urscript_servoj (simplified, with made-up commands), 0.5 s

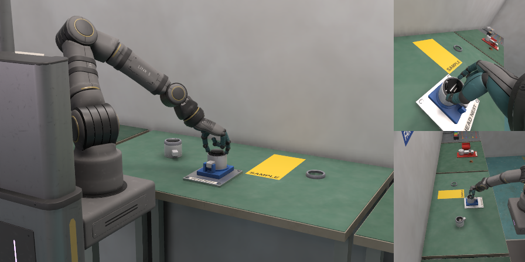R joints -63 39 -77 131 27 13 59, 453 -128 78, 33 6 -94, 19 -98 0, 30, tips 13 11 105, 12 69 105, 5 37 57. Torso joints 503. Base. Camera -1007 -917 598, 83 49 -27, 51 -86 0
servoj([-1.0991, 0.6780, -1.3514, 2.2808, 0.4723, 0.2184, 1.0345])
rq_move(161)
set_thumb([0.013, 0.011, 0.105])
set_index([0.012, 0.069, 0.105])
set_middle([0.005, 0.037, 0.057])
set_torso([0.503])
set_base([0.000, 0.000, 0.0000])

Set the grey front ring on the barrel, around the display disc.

servoj([-0.8467, 0.6235, -1.2664, 2.1220, 0.4335, 0.2583, 0.9280])
rq_move(102)
set_thumb([0.013, -0.002, 0.105])
set_index([0.012, 0.082, 0.105])
set_middle([0.005, 0.037, 0.062])
set_base([0.000, 0.000, 0.0002])
